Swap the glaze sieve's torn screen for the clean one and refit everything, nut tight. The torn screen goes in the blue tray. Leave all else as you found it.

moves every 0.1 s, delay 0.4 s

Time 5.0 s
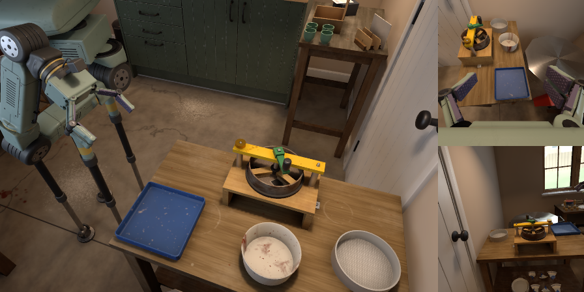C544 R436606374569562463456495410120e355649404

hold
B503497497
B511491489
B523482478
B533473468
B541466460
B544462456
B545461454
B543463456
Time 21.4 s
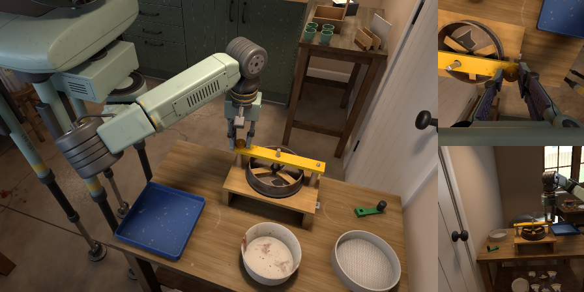C544 R510637393500600500402500519028e434598350

R500500500500465500500e513520492
R500500500500454500500e512519493
R500500500500448500500e507510497
R500500500500446500500e502502500
R500500500500445500500e501501500
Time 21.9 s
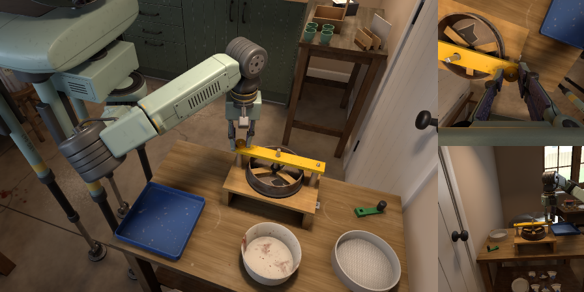C544 R510637393500600500400500498028e435600349

R500500500500446500500e502501500
R500500500500445500500e500500500
R500500500500444500500e501500500
R501500500500445500500e502501500
R501500500500446500500e500500500
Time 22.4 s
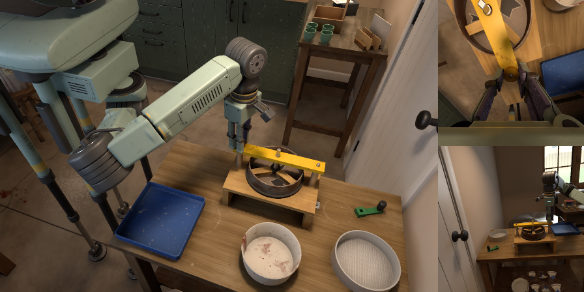C544 R510637393500600500436500423028e438605347

R501500500500445500500e498495502
R501500500500446500500e501501500
R501500500500445500500e502503499
R501500500500445500500e500499500
R501500500500445500500e498496501
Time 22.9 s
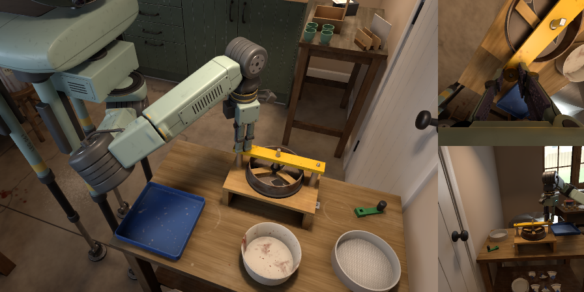C544 R510637393500600500541500409028e438606347

R501500500500445500500e501501500
R501500500500446500500e501501500
R501500500500445500500e500500500
R501500500500445500500e500500500
R501500500500445500500e499498500
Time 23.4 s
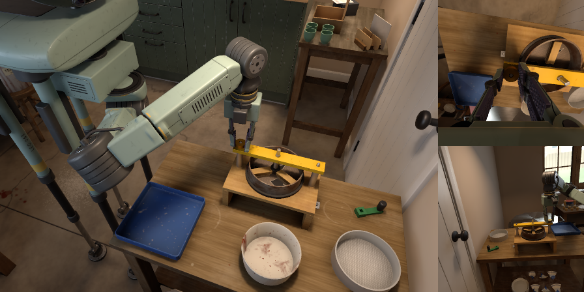C544 R510637393500600500599500487028e438605347

R501500500500445500500e501500500
R501500500500444500500e502502499
R500500500500449500500e499498501
R500500501500459500500e501500500
R500500501500472500500
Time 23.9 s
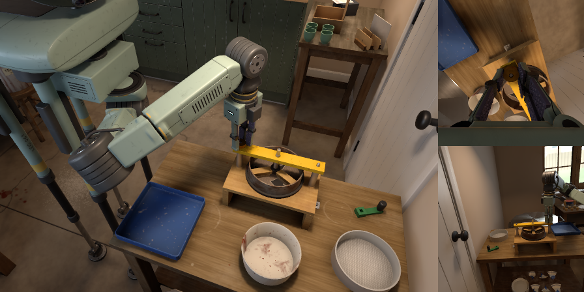C544 R510637393500600500565500576028e438606347

R500500500500486500500
hold
hold
R500500500500500500510
R500500500500500500509
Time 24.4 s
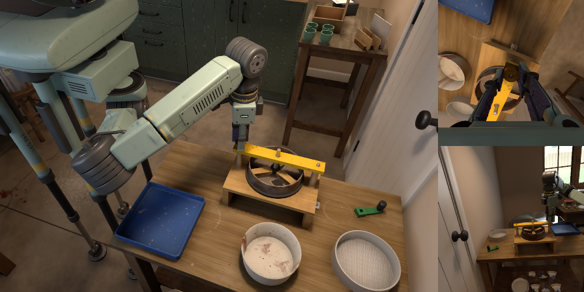C544 R510637393500600500497500600028e439607347

hold
hold
R500500500500503500500
R500500500500514500500
R500500500500526500500
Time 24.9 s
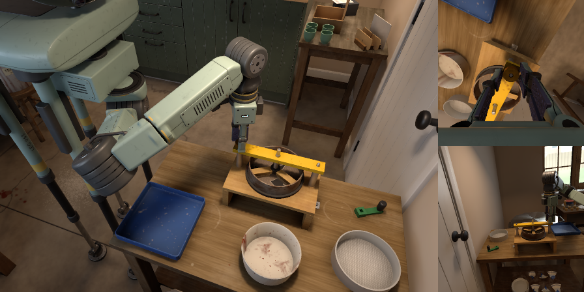C544 R510637393500600500495500600037e439607347

R500500500500539500500e487478508
R500500500500549500500
R500499500500552500500e490484507
R500499500500553500500e495491504
R500500500500554500500e497496502
